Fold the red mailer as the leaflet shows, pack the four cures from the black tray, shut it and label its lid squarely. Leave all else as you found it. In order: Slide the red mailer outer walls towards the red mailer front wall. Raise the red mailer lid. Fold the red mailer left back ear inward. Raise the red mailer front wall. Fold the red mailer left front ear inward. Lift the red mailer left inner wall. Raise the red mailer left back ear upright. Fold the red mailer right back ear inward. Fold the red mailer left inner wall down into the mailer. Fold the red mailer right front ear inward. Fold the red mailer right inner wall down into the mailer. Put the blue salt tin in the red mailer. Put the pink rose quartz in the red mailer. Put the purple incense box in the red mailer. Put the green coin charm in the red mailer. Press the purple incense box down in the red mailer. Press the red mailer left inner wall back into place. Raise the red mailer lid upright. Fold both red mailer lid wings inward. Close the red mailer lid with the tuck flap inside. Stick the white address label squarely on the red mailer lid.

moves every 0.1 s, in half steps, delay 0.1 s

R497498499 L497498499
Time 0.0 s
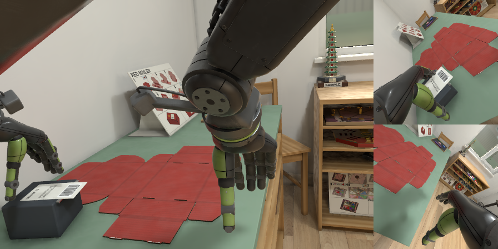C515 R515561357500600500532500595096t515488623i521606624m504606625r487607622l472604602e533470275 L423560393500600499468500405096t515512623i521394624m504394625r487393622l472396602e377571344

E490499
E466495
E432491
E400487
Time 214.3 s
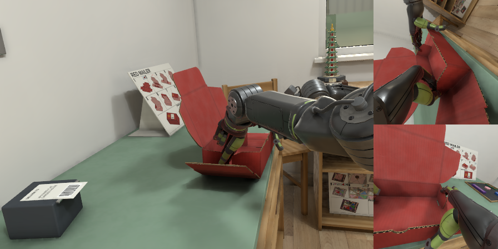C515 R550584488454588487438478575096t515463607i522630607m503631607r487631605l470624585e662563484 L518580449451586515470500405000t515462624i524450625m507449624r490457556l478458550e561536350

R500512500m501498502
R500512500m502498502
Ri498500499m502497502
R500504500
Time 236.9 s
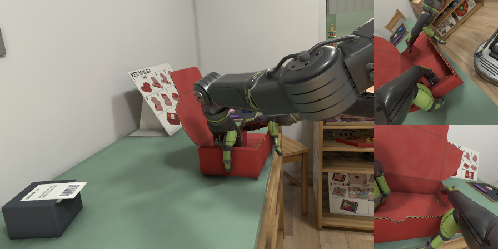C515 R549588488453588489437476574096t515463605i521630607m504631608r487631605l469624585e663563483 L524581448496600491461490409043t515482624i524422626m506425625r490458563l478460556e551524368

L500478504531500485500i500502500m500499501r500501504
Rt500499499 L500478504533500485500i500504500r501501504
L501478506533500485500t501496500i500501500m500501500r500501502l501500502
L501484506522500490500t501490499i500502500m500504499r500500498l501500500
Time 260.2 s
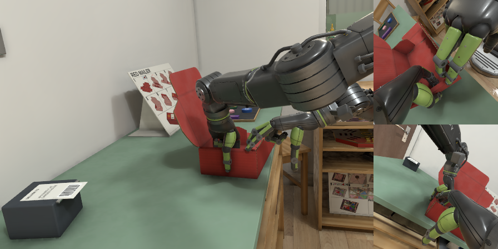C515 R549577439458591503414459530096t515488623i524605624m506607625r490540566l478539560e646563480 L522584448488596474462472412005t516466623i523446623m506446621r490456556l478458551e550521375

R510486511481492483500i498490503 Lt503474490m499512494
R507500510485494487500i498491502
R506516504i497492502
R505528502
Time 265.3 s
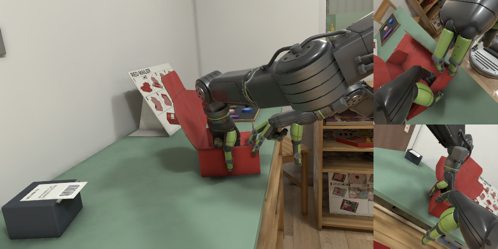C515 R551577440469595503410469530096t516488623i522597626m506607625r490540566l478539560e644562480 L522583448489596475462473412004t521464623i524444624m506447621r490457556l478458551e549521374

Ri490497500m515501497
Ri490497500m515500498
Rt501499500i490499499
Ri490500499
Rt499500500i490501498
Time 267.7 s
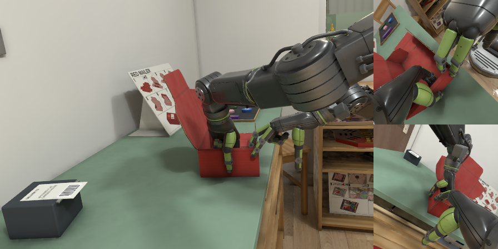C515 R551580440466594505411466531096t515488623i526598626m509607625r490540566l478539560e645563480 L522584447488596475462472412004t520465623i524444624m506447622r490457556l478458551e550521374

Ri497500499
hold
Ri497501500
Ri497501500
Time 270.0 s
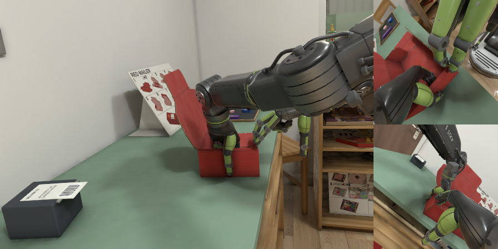C515 R555571440467594510408466518096t515488623i525605624m508607625r490540566l478539560e643562482 L522586447488596475462473412004t521466623i523446623m506448621r490457556l478458551e550522375

Rm499499500
hold
L503522496
R499500503
hold
R497500504
hold
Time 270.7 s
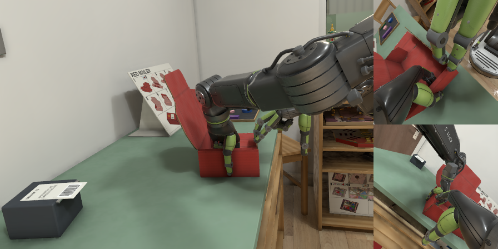C515 R555571440467594510408466518096t515488623i524606624m507606625r490540566l478539560e642562483 L522586447488596475462473412004t521466623i523446623m506448621r490457556l478458551e550522375

R497500504
hold
hold
R488506512496498497500
R477516522494498496500
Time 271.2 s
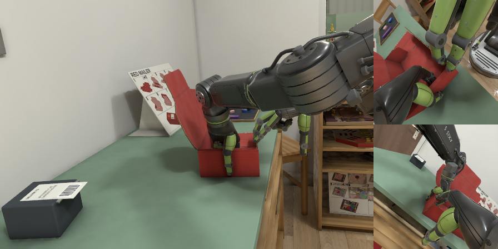C515 R554571440467594509408466518096t515488623i524606624m507606625r490540566l478539560e642561484 L522586447488596475462473412004t521466623i523446623m506448621r490457556l478458551e550522375

R479526521494498496500
R489532514494498496500
R496522506
R500512504
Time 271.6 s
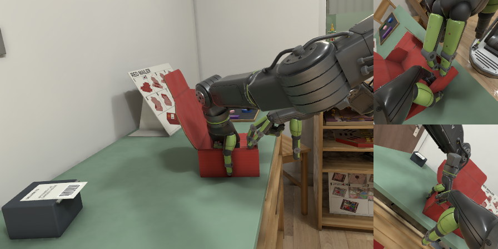C515 R551576443469595504407469518096t515488623i525608624m507606625r490540566l478539560e643561487 L522586447488596475462473412004t520465623i523446623m506448621r490457556l478458551e550522375

Ri499497501
Ri498497501
Ri498496501
R500500504i498495502
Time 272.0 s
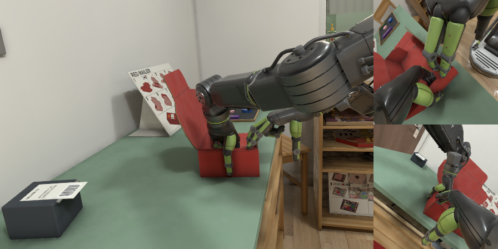C515 R551576443468595504407468518096t515488623i524608623m507606625r490540566l478539560e643561487 L522586447488596475462473412004t520465623i523446623m506448621r490457556l478458551e550522375

R501494506
R499494507i498495502
R500498509i498495502
R500508509
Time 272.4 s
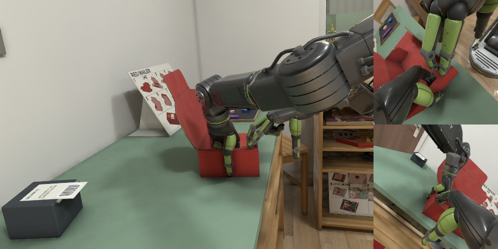C515 R551575444469595505407469518096t515488623i524606624m507606625r490540566l478539560e642561487 L522586447488596475462473412004t521466623i523446623m506448621r490457556l478458551e550522375

R501518506
R501522502
R499524498
R498522496i502499500
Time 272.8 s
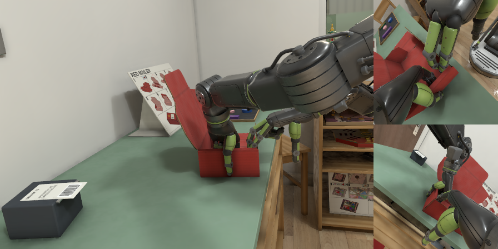C515 R551579445470595505407469518096t515488623i521603625m507606625r490540566l478539560e644561488 L522586447488596475462473412004t521466623i523446623m506448621r490457556l478458551e550522375

R499520498
R501516497i503500500
hold
Ri504499501
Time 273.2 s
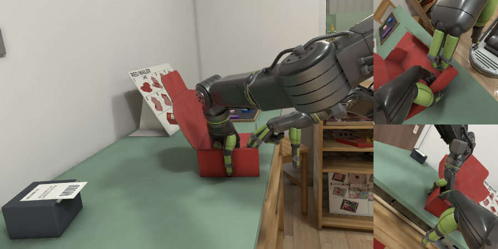C515 R551581445469595505407469519096t515488623i521607624m507606625r490540566l478539560e645561488 L522586447488596475462473412004t521466623i523446623m506448621r490457556l478458551e550522375

hold
R498502496499498498500i505497501
hold
R500496496i505496501
R507462501e488496508
R512426512500498500500e484494517
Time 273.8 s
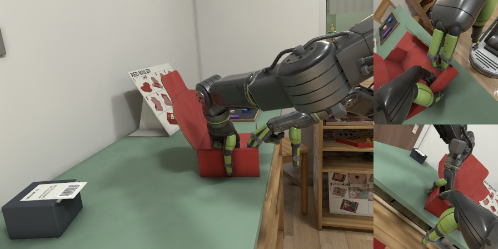C515 R552579446470595504407470519096t515488623i525604625m507606625r490540566l478539560e645561488 L522586447488596475462473412004t521466623i523446623m506448621r490457556l478458551e550522375

R516422539493500503500i503498501 L503518496
R517444569486502504500i499501500 L503514496
R513464584483504506500i497502499 L503510496
R507474590481504507500i497503499 L503506496
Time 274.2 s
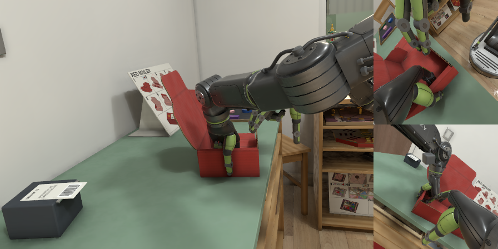C515 R555566458467594497408468523096t515488623i525604625m507606625r490540566l478539560e649558498 L522586447488596475462473412004t521465623i523445623m506448622r490457556l478458551e550522375

R502484592481504507500
R495492593482504509500e546462573
R495498591482504509500e546458569
R493500592483504506500e542456560
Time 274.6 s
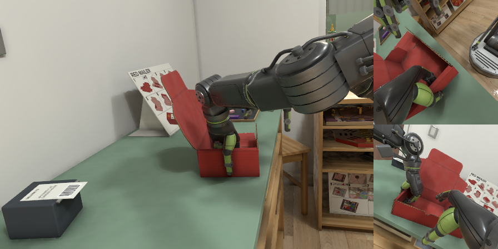C515 R554564477461591485411467530096t515488623i524606624m507606625r490540566l478539560e659551514 L522586447488596475462472412004t521465623i523445623m506447622r490457556l478458551e550522374

R493500592483506506500e539456554
R494500585484506508500
R496498553489504505500
hold
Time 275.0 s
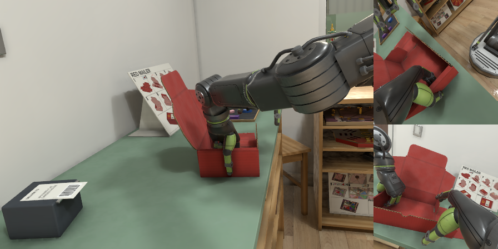C515 R553563494456587476413467537096t515488623i524606624m507606625r490540566l478539560e665543523 L522586447488596475462472412004t521465623i523445623m506447622r490457556l478458551e550522374

L503506496
hold
hold
hold
hold
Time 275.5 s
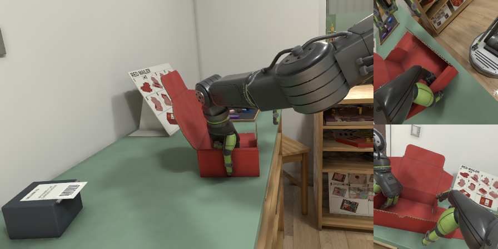C515 R552563494456587476413467537096t515488623i524606624m507606625r490540566l478539560e665543523 L522586447488596475462472412004t521465623i523445623m506447622r490457556l478458551e550522374

R502500495
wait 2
R501498497 Lt498476491i498509497
Lt499489497i499504499m500502499
Lt500501500i500499500m500499500
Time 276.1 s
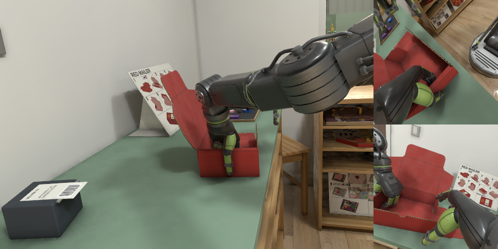C515 R553564493456587476413467537096t515488623i524606624m507606625r490540566l478539560e665543523 L522586447488596475462472412005t520466624i523445623m506447622r490457556l478458551e550522374

Lt500502500i501497500m500497500
Lt500504499i501496500m500495500
Lt498507500i500491501m500490502r500501502l500501501
Lt496508500i501487502m500489502r500500504l500501503
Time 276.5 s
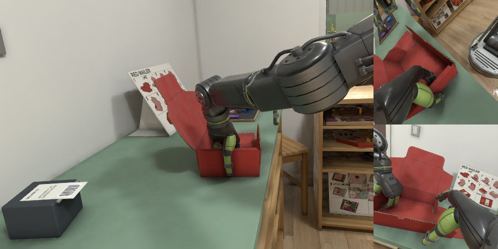C515 R552564493456587476413467537096t515488623i524606624m507606625r490540566l478539560e665543523 L522586447488596474462472412014t520471623i523442622m506441622r490457557l478459551e550522374

Lt495506501i500484503m500491503r500501504l500501503
Lt497502501i501484503m501493503r500503504l501502506
Lt498499501i501484503m501493503r500502504l501500503
Li501484503m501493502r500501505l500499503
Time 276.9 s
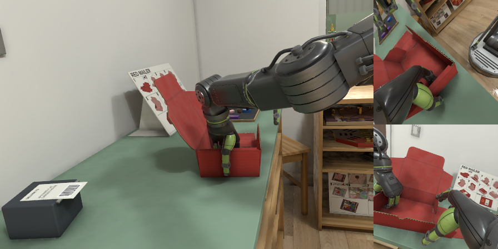C515 R553564493456587476413467537096t515488623i524606624m507606625r490540566l478539560e665543523 L522586447488596474462472412025t516476625i523435623m506435624r490460562l478461557e550521374

Li501484503m500493502l500500502
Li502484503m500493502
L504508500i502483503
Lm500494503
Li503483502m500494502l501500501
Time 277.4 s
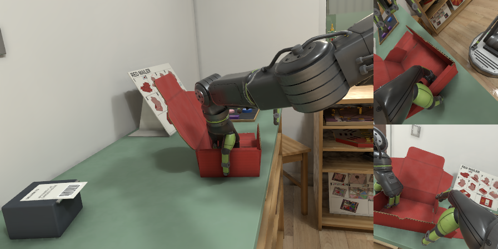C515 R553564493456587476413467537096t515488623i524606624m507606625r490540566l478539560e665543523 L521585447488596474462472412027t515475625i523433625m506432625r490460566l478461559e550521374

Li503483502
R501498497 Li503483502m500494502
R501496469505498497500 Li503482502
R500496425514496496500
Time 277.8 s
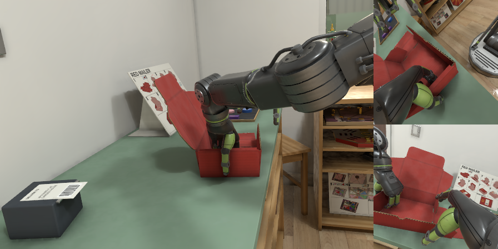C515 R553563489458588478413467535096t515488623i524606624m507606625r490540566l478539560e664544521 L521585447488596474462472412028t515475625i524432625m506431625r490460566l479461560e550521374

R498496397517496494500
R497494391519496493500 Li503481502
R498494393519496493500
R499494394519494493500e437534428 Lm500496502
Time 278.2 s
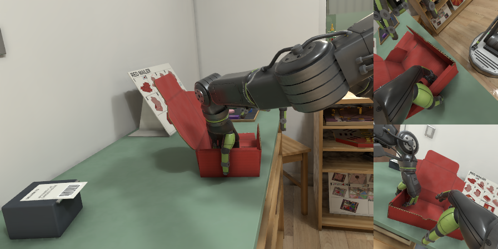C515 R552563469462592488410467529096t515488623i524606624m507606625r490540566l478539560e653555506 L521585447488596475462472412028t515475625i524431625m506431626r490460566l479461560e550521374

R499498394519494493500e438526425
R497502395519496493500e440522420
R496526411517496494500 Li502481502m500496501
R491556435516496492500
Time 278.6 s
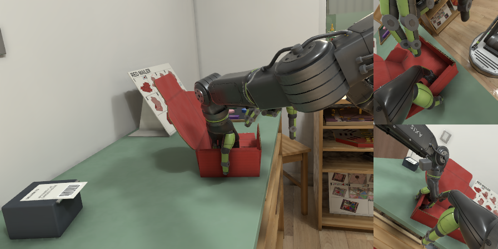C515 R551567446468595501407468521096t515488623i524606624m507606625r490540566l478539560e641560490 L521585447488596475462472412029t515475625i524431626m506430626r490460566l479461560e550521374

R494552465513496494500 Lm500497500
R498524487
Li503481501m501499500
hold
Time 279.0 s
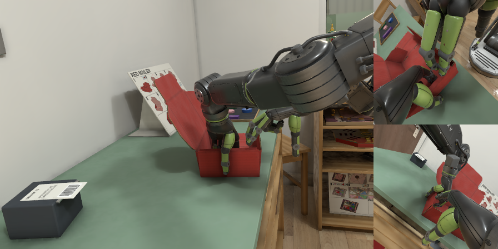C515 R551573443470595505407469518096t515488623i524606624m507606625r490540566l478539560e640561486 L521585447488596475462472412030t515475625i524431626m506429626r490460566l479461560e550521374

Lm500501500
Lm500501500
Li503481500
R502498504 Lm500502500
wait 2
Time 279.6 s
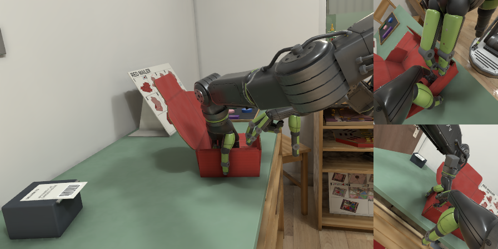C515 R551573443470595504407469518096t515488623i524606624m507606625r490540566l478539560e641561487 L521585447488596475462472412029t515475625i524430625m507431626r490460566l479461560e550521375

R502506504
R502514504 Lm499500500
R502516504 Li502482502
R503512501
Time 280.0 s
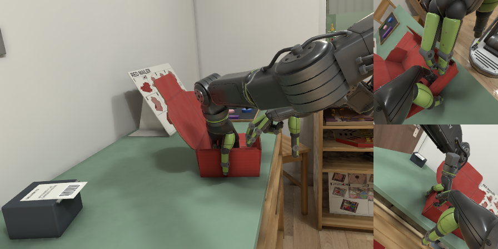C515 R551575444470595504407469518096t515488623i524607624m507606625r490540566l478539560e642561487 L521585447488596475462472412029t515475625i524430625m506432626r490460566l479461560e550521374

R503512501
R501514502 Lm501500500
R501514502i500497501
Ri500496502
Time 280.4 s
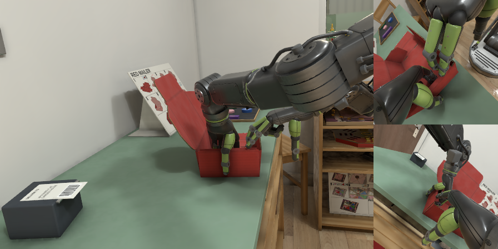C515 R551576444468595504407468518096t515488623i524609623m507606625r490540566l478539560e643561487 L521585447488596475462472412029t515475625i523430625m506432626r490460566l479461560e550521375

Ri499494502 Li503482502
hold
Ri499494502
Ri500494502
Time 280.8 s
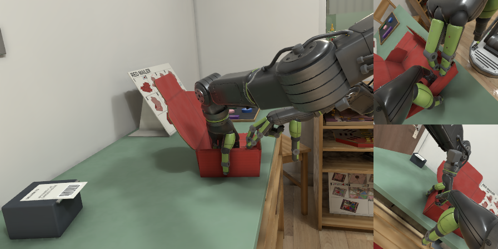C515 R551576444467594504407467518096t515488623i523607624m507606625r490540566l478539560e643561487 L521585447488596475462472412029t515475625i523430625m507432626r490460566l479461560e550521375

L506512499
L506502499
Ri500494502 L504492500
L504490503502494499500i503486501
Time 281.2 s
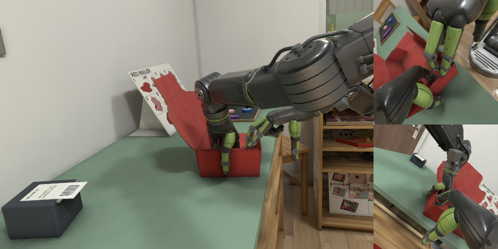C515 R550576444467594504407467518096t515488623i524606624m507606625r490540566l478539560e643561488 L522584447488596475462472412034t515475625i525421627m507431626r490460566l479461560e549521374

L500490504507488497500i502493500
L497488504510486498500i501500500
Ri499494502 L495488503510484498500i498514499m499501499
L495488503510484498500i497516498
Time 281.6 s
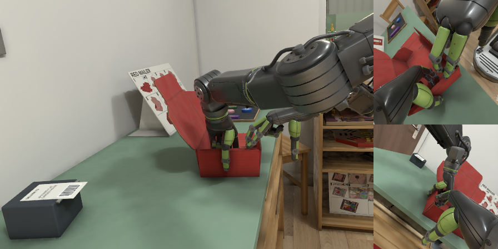C515 R550576444467594504407467518096t515488623i524606624m507606625r490540566l478539560e643561488 L521582448493598480470478407035t515474625i526418627m506431626r490460566l479461560e550521371

L495488504510484498500i497513498
Ri499494502 L495488504510484498500
L495488504510486498500m500501500
hold
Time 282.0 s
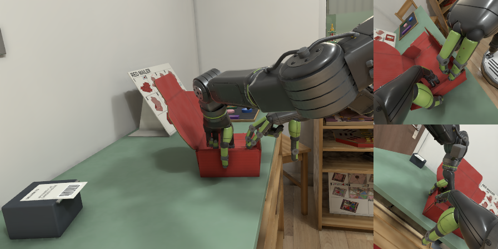C515 R550576444467594504407467518096t515488623i524606624m507606625r490540566l478539560e643561488 L520579449497599486481486403029t515475625i523431625m506431625r490460566l479461560e550522368

L500496500502498499500
Lt500499499m501501500
Ri499493502
hold
R503516501
R503520501
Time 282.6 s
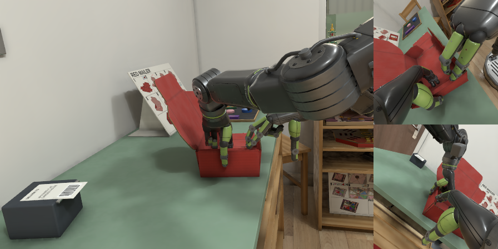C515 R550576444467594504408466518096t515488623i524605624m507606625r490540566l478539560e643561488 L520579449497599487482487403029t515475624i523431625m507431625r490460566l479461560e550522367

R505524502
R505528502
R504530503 Lm499501500
R504532505
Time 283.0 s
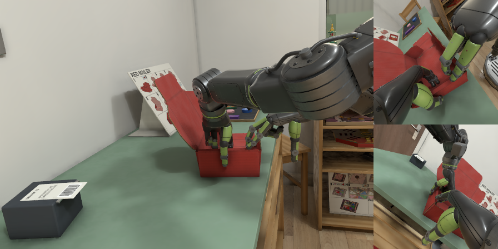C515 R550576443465594504408465518096t515488623i524607624m507606625r490540566l478539560e644561487 L520579449497599487482487403029t515475624i523431625m507432625r490460566l479461560e550522367

hold
Ri498492502
hold
Lt500499500
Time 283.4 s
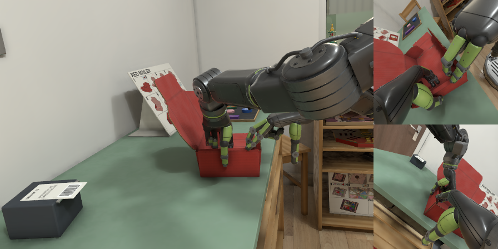C515 R550577443464593504408464517096t515488623i525608623m507606625r490540566l478539560e644561488 L520579449497599487482487403029t515475624i523431625m506431626r490460566l479461560e550522367

Ri497491502 Lt500501500i500504500
R503520507 L497494499508500498500
R503514507e487498502 L496488495514500498500i501500500
R503510507e487498502 L494490492518500496500t501490498i500503499m500505498r500500499l500500499
R503506507i496492502e490498498 L496494491518500496500t501492499i500502499m500503499r500500498l500500498
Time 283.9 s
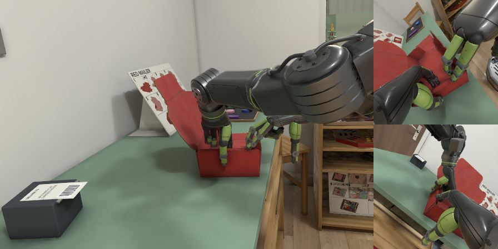C515 R550576443466594504408465517096t515488623i525607624m507606625r490540566l478539560e643561488 L519577448499600496482496402026t515474624i524433625m506433625r490460566l479461559e551524364

Re492498497 L498496492512498497500m500503499l500500498
R505510506 L501494493506498499500t500496499i499503499m500503499r500499498l500500498
Ri496495501 Lt500496499m500504499r500499498
Ri496496501 L502500499t500495499i499504500m500505499r500499498l500500498
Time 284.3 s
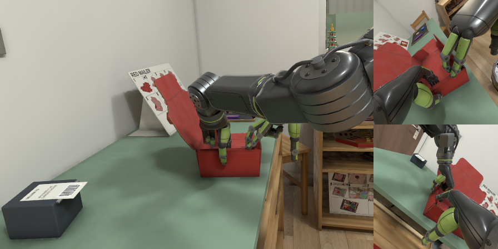C515 R550576443467594504407467517096t515488623i524606624m507606625r490540566l478539560e643561488 L519577447500600502482502402017t516467623i523435624m506435624r490459563l479460557e552525360

L502508499t500495499i500504500r500500498
Ri496497500 L502516499t500494499i500504500m500505499
L503520501t500492498i500505499m500505499r500500499
L504522503t501491498i500505499m500505499l501499499
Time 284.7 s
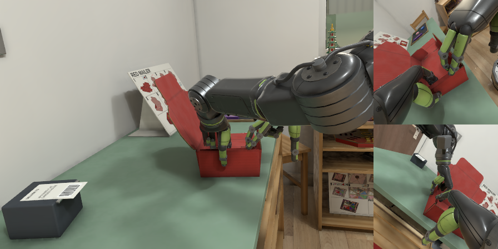C515 R550576443467594504407467517096t515488623i523606624m507606625r490540566l478539560e643561488 L519579447499600503482502402010t516464623i523439624m506440624r490459560l478460555e552526360

Ri497498500 L503530501t501489497i500504499r500499500
R503510505 L502536499499500498500t501487496i499503499m500503499l500499499
L504534498t501486496i499505499m500505499r500500501l500500499
Ri499498500 Lt501485495r500501501l500500498
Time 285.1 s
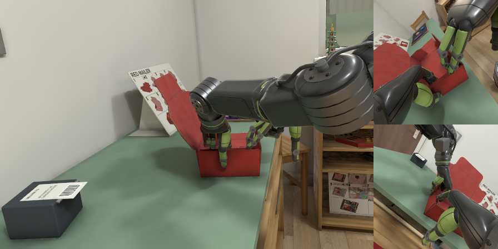C515 R551576444467594504407467517096t515488623i522607623m507606625r490540566l478539560e642561488 L518580447498600504482503402007t516465623i523443624m506443623r490457557l478459554e552526361

L503532496r500501500l500499498
Lt500488496i500502499m500502499
Ri499498500 Lt500491498i500500499m499500500r499500500l500499499
Lt499493498i500498500m500499500
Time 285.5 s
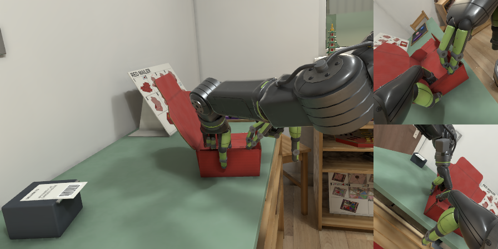C515 R551576444468595504407467518096t515488623i524608623m507606625r490540566l478539560e642561488 L518580448498600503482503402008t516467624i523444623m506444623r490456555l478458552e552526361

Lt500491497i500499500r500501501
L504528494t501481493i499504499m500504498r500501502l501501501
Lt502474490i499508498m500507497
Li499508498m499507497l501500500
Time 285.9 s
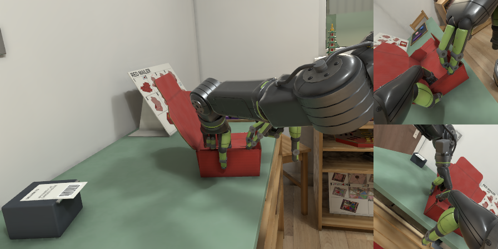C515 R551576444468595504407467518096t515488623i524608623m507606625r490540566l478539560e642561488 L518580448497600503481502402007t516467624i522445623m506445622r490457555l478459552e552526361

Ri498499500 Lt502472489i499508497m499508497
Lt502471488m499508496
Li499508496r500500501
L504530494l500500499
L504534494
